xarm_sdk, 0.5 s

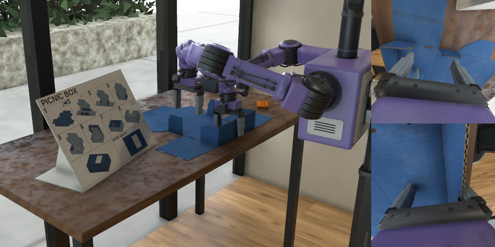R 451 4 19, -9 0 -100, -99 11 9, 94. L 569 115 119, 0 0 -100, 99 -11 0, 94. Base. Camera -337 1499 671, 52 -78 -35, -83 -55 0
right.set_servo_cartesian([451.1, 3.6, 19.3, 174.9, -0.4, -96.3])
right.set_gripper_position(846)
left.set_servo_cartesian([569.1, 115.4, 119.0, 180.0, 0.0, 83.6])
left.set_gripper_position(846)
base.move(0.0, 0.0, 0.0)

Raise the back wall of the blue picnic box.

right.set_servo_cartesian([452.2, 3.8, 12.8, 173.6, -0.4, -96.1])
right.set_gripper_position(850)
left.set_servo_cartesian([628.1, 109.1, 81.8, 179.9, 0.0, 83.6])
base.move(0.1, 0.0, 0.0)
